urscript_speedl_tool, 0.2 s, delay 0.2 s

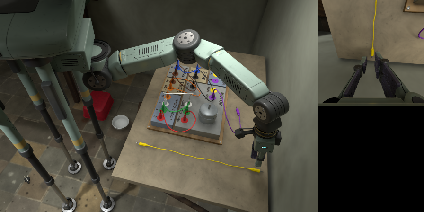R 337 757 417, 14 99 -9, 22 6 97, 20. Base. Camera 845, 0 76 65, 100 0 0

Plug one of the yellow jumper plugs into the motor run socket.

speedl(in_tool([0.009, 0.002, 0.050, 0.00, 0.00, 0.00]), a=5)
rq_move(213)
set_base([0.000, 0.000, 0.00])
